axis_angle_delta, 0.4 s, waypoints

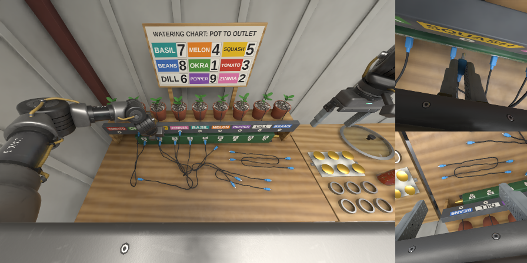R 429 -465 440, 0 0 -100, 0 100 0, 110. L 587 233 147, 36 1 -93, 2 -100 0, 12. Base. Head 0 52. Camera 126 0 781, 62 0 -79, 0 -100 0

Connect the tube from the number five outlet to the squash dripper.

right position: -0.1 0.0 0.0
left position: 0.6 0.0 -0.1; rotation: -0.06 -0.97 -0.26 0.2; gripper: 0.0
